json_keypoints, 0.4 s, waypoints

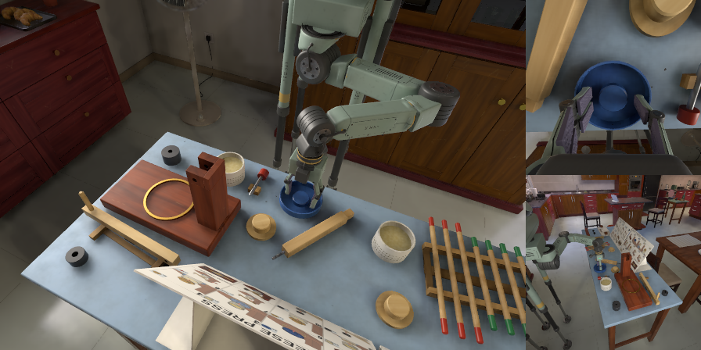R 591 98 834, 0 0 -100, -4 -100 0, 68. Base. Camera 1139 199 1518, -62 -25 -75, -41 91 3
{"arm": {"points": [591.4, 98.8, 954.1, 592.9, 142.1, 833.9, 589.7, 54.3, 834.3]}, "base": [0.0, 0.0, 0.000]}

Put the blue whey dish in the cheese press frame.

{"arm": {"points": [590.3, 98.5, 945.7, 591.5, 127.6, 825.6, 589.4, 68.7, 825.8]}}
